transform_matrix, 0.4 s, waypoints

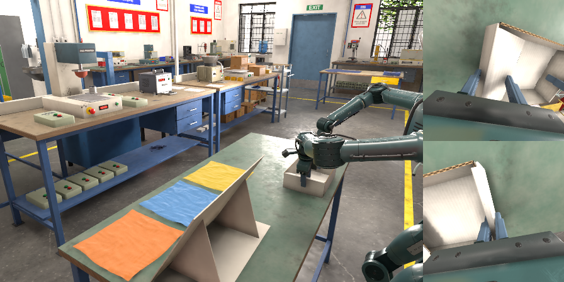R 462 -238 38, 0 0 -100, -1 -100 0, 9. L 467 -15 56, -1 -31 -95, -1 -95 31, 54. Base. Camera 214 1141 621, 50 -80 -33, -84 -54 1
right matrix: 1.000 -0.012 0.002 0.462 -0.012 -1.000 0.004 -0.238 0.002 -0.004 -1.000 0.038; gripper: 0.009
left matrix: 1.000 -0.005 -0.006 0.467 -0.007 -0.952 -0.305 -0.015 -0.004 0.305 -0.952 0.056; gripper: 0.054
base: 0.000 0.000 0.000

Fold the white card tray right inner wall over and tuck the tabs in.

right matrix: 1.000 -0.010 0.001 0.462 -0.010 -1.000 0.008 -0.237 0.001 -0.008 -1.000 0.036; gripper: 0.007
left matrix: 1.000 -0.005 -0.006 0.467 -0.006 -0.994 -0.105 -0.015 -0.005 0.105 -0.994 0.046; gripper: 0.045
